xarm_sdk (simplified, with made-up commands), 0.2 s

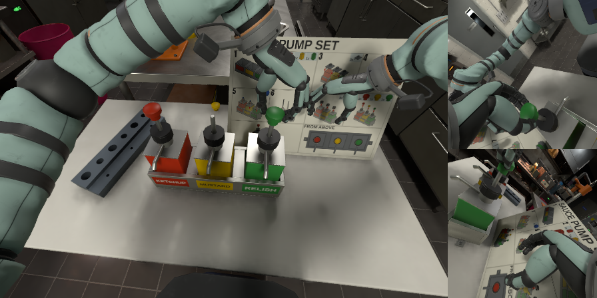R 539 -197 168, 0 1 -100, 49 87 0, 50, tips 12 8 104, 20 70 105, 5 70 105. L 445 -57 254, 0 0 -100, 26 97 0, 26, tips 13 -19 104, 20 -58 105, 5 -56 105. Base. Head 6 41. Camera 189 7 479, 59 8 -80, 10 -100 -2
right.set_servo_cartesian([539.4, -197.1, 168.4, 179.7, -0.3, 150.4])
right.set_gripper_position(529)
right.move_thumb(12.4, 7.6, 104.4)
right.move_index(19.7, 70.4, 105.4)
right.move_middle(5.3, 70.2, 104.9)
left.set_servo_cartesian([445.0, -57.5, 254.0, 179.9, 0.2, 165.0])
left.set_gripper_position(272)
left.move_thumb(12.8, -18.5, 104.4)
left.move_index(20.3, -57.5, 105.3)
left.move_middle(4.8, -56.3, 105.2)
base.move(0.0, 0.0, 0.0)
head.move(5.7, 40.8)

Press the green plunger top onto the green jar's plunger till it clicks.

right.set_servo_cartesian([539.4, -197.3, 168.4, 179.7, -0.3, 150.4])
right.set_gripper_position(527)
right.move_thumb(12.6, 7.0, 104.4)
right.move_index(19.6, 70.3, 105.3)
right.move_middle(5.2, 70.0, 105.0)
left.set_servo_cartesian([444.1, -57.8, 250.0, 179.9, 0.2, 165.0])
left.set_gripper_position(107)
left.move_thumb(16.3, -46.5, 94.4)
left.move_index(17.8, -42.5, 100.3)
left.move_middle(4.8, -44.8, 100.2)
base.move(0.0, 0.1, 0.0)
head.move(5.7, 40.9)
